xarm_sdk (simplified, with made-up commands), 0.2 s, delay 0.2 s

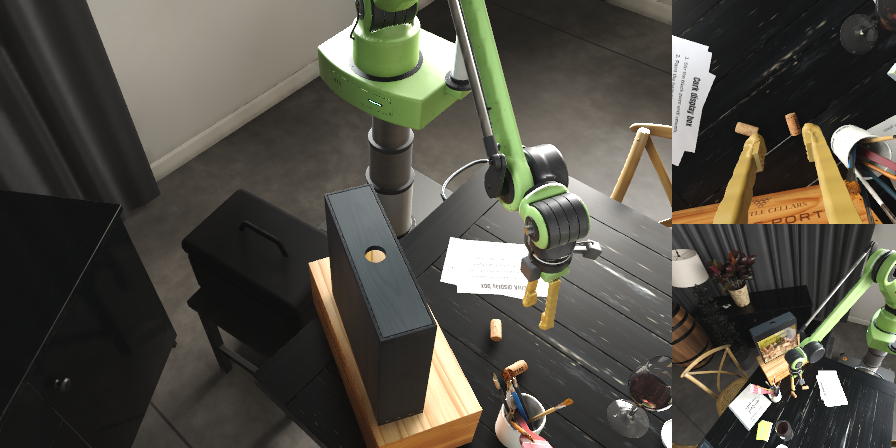R 450 731 195, -5 8 -100, 44 90 5, 40. Camera 1131 909 1186, -45 -47 -76, -69 72 -4
arm.set_servo_cartesian([450.3, 731.1, 195.2, 176.9, -4.6, 154.4])
arm.set_gripper_position(353)

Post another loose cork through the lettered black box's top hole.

arm.set_servo_cartesian([451.5, 741.2, 129.2, 178.9, 9.9, 158.6])
arm.set_gripper_position(564)
